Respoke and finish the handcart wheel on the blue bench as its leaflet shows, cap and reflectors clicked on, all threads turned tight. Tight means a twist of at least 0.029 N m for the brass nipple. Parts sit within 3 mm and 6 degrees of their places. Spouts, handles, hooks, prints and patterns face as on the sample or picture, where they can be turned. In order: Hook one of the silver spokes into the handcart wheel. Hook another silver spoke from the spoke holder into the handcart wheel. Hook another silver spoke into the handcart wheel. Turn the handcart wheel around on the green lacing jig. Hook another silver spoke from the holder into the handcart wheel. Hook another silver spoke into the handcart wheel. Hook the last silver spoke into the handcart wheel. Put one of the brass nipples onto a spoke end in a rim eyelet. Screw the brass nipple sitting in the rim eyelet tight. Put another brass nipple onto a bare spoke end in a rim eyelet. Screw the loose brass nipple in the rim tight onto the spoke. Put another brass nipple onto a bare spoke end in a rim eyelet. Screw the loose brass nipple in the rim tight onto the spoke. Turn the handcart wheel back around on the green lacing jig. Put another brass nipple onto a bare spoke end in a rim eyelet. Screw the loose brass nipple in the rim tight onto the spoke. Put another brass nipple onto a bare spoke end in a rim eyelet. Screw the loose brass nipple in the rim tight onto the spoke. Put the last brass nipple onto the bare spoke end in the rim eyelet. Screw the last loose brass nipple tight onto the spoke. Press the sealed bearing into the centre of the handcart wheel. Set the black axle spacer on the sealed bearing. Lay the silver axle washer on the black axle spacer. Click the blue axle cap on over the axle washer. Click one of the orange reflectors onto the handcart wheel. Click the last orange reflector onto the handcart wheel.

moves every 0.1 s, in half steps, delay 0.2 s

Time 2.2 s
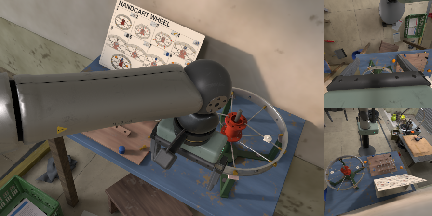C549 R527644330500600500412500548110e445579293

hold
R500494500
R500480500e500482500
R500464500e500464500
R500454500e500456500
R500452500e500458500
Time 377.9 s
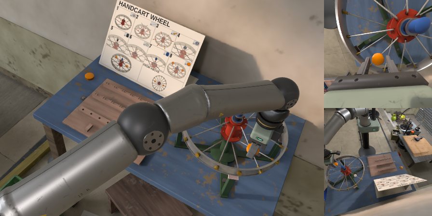C549 R588696382501600500548500588045e507627343

R471466504500492500504
R449462512503484500500
R430466523506478499500
R411476539505470497500
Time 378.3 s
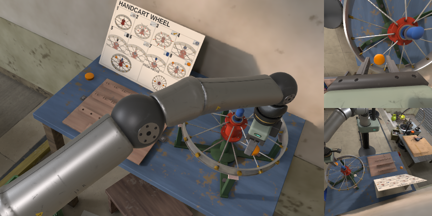C549 R584691383501600500545500589049e503621343

R403492552505464497500
R402504559506462499500
R404510561505462497500
R404514564505464497500
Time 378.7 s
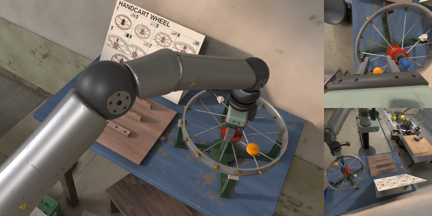C549 R566686391502600505524495597049e489603345

R403516568505464497500
R409520567507464495500
R407522569507464495500
R407524569505464494500
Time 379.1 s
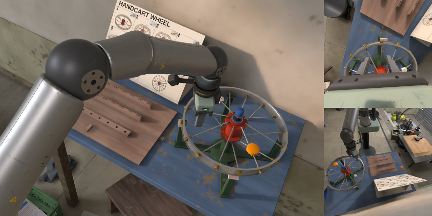C549 R545689405503600510495491599049e478596347

R409526570505466494500
R409526570505466494500
R409528570505466494500
R409530570505466494500
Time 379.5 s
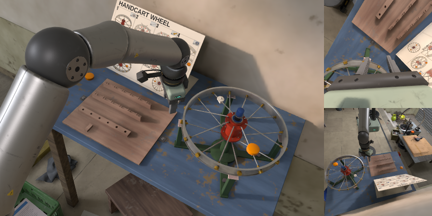C549 R524694421504599515468487594049e470595351

R412530570505466494500
R413530571506466492500
R413532571505466491500
R413534571505468491500
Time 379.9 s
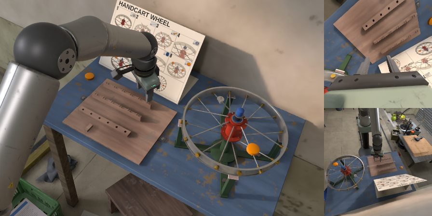C549 R505701437505598519444487582049e463598358

R413534571505468491500
R413534571505468491500
R415536572505468491500
R416538574506468489500
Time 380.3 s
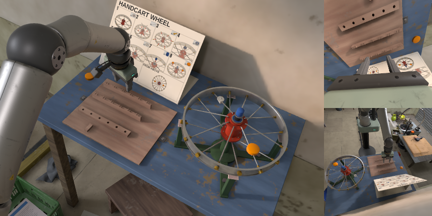C549 R485708454506597524424489564049e455605366

R418540572506468489500
R418544572505470488500
R425546570503472490500
R432544564504476493500
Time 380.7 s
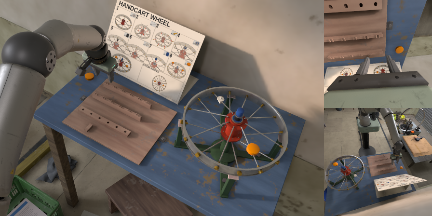C549 R467717470507595529410494543049e447617375

R447540552505482494500
R464532538504488495500
R479522522
R491510511
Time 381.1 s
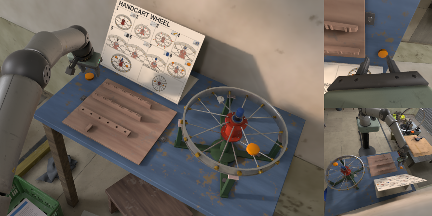C549 R452726484508594532403499525049e440635382

hold
R500500500500500500500
hold
R502502501
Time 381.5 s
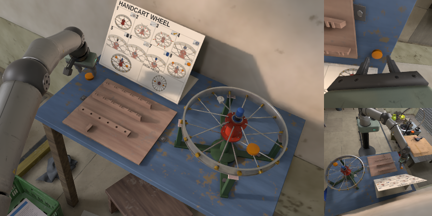C549 R449729487508594533403500523049e438642384

R505510504
R505518507
R505524509
R504524511
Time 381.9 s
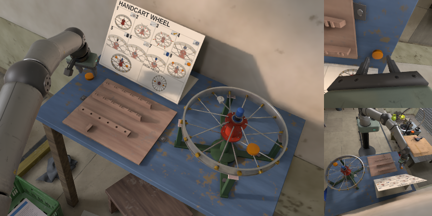C549 R450731488508594533403500523049e439643384

R504522508
R501514506
hold
hold
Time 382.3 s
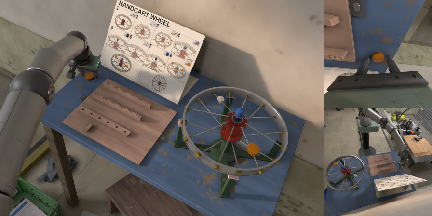C549 R451736490508594533403500523049e439651385

R500498500500498500460
R500500500500498500460
R500500500500500500465
hold
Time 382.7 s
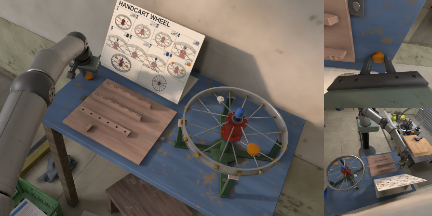C549 R451736490508594533403500523035e439652385

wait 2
R501494498
R504486495
R515472489
R526460480
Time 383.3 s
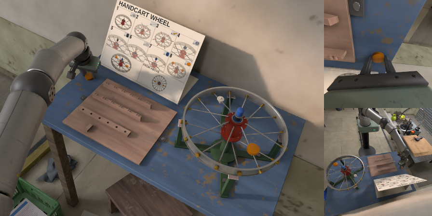C549 R451736490508594533403500523034e439652385

R547446471
R566442464
R584442458
R594448455
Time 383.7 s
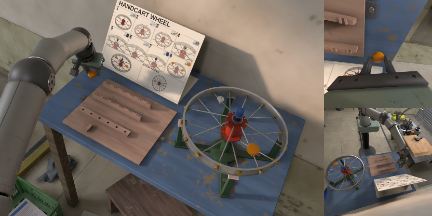C549 R457727486508594533403500523034e443638383

R598452456
R599454455
R602456454
R601458456
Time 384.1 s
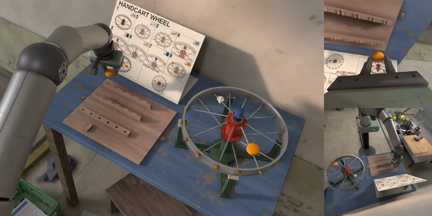C549 R476715476508594533403500523034e454622376

R601460456
R604460456
R604460456
R604464456
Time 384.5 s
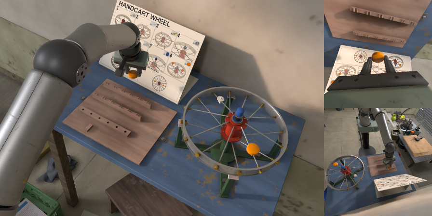C549 R499706465508594533403500523034e466614368

R605464457
R604466456
R604468456
R606470455
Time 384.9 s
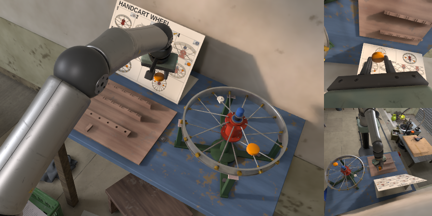C549 R522697455508594533403500523034e478611360

R606474455
R605476457
R602484457
R595494459
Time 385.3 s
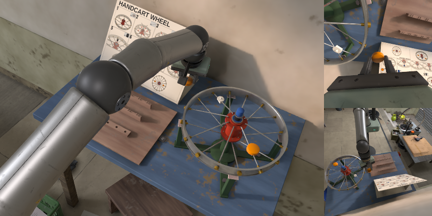C549 R545690445508594533403500523034e489614354

R578504468
R557512477
R534516487
R515514494
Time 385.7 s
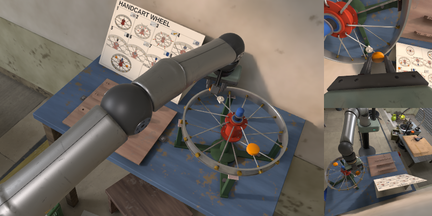C549 R566689435507594533403500523034e499625351

R506506499
hold
hold
R498500499
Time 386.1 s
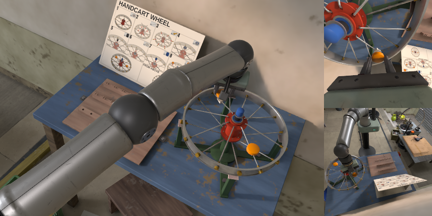C549 R570691433508594533403500523034e502631351

hold
R500500500
hold
R500504500
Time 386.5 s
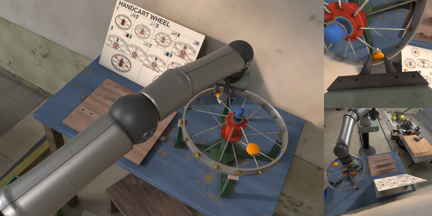C549 R570691433508594533403500523034e502630350

R500508500
R500510500
R500510500
R498508499
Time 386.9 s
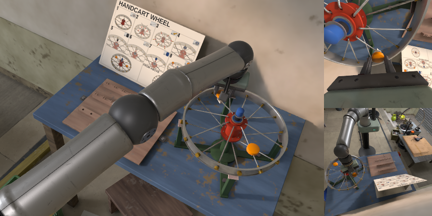C549 R570692433508594533403500523034e502631350

R498508499
R500508500
R502510501
hold
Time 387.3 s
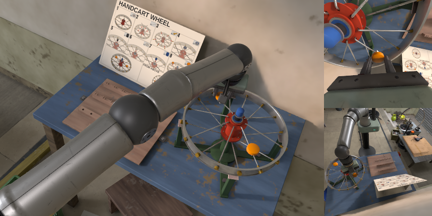C549 R570694433508594533403500523034e502630350

hold
R500504500
R500508500
R500512500
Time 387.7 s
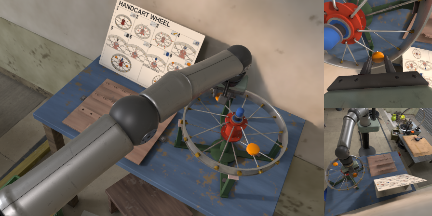C549 R570695433508594533403500523034e502631350

R500516500
R500520500
R500524500
R500528500
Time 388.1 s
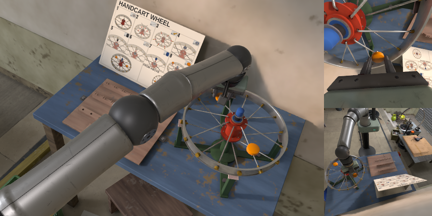C549 R570695433508594534403500523034e502631350

R500530500
R500536500
R500540500
R500544500
R500548500
